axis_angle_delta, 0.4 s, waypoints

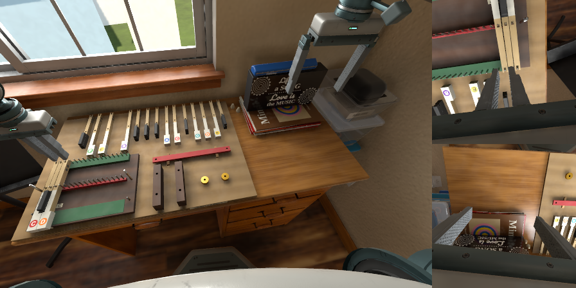R 527 -309 281, 0 0 -100, 0 100 0, 128. L 491 471 92, -1 0 -100, -10 99 0, 19. Base. Camera 128 -5 576, 61 -5 -79, -8 -100 0

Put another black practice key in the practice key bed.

right position: 0.0 0.0 0.0
left position: 17.2 0.9 -1.0; rotation: 0.40 -0.91 -0.06 0.2
base: 0.0 0.0 0.0
